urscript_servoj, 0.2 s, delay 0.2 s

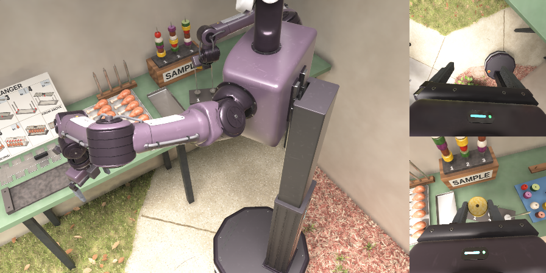R joints 61 59 -80 113 -80 -64 -1, 504 -331 239, 55 -44 -71, -63 -78 0, 45. L joints -39 122 17 100 -60 20 121, 453 430 292, 0 0 -100, 0 -100 0, 110. Torso joints 946. Base. Camera -237 761 1245, 37 -54 -76, -86 -50 -7
servoj([1.0623, 1.0375, -1.3952, 1.9718, -1.3945, -1.1198, -0.0236]) # right
rq_move(151) # right
servoj([-0.6805, 2.1308, 0.2946, 1.7410, -1.0400, 0.3436, 2.1085]) # left
rq_move(0) # left
set_torso([0.946])
set_base([0.000, 0.000, 0.0000])

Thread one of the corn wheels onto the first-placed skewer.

servoj([1.0740, 0.9643, -1.3846, 1.9016, -1.4135, -1.1235, -0.0261]) # right
rq_move(174) # right
servoj([-0.6772, 2.1286, 0.2931, 1.7431, -1.0415, 0.3429, 2.1075]) # left
